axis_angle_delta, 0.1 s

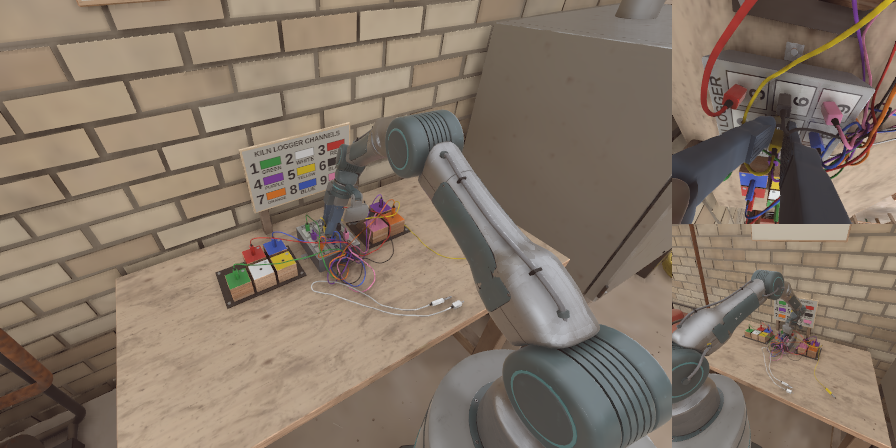R 728 -63 81, 1 33 -94, -98 17 5, 12. Base. Camera 45 324 760, 66 -40 -64, -54 -84 -3

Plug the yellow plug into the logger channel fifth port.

position: -0.1 -0.1 -0.5; rotation: -0.98 0.18 0.05 11.9; gripper: 0.0
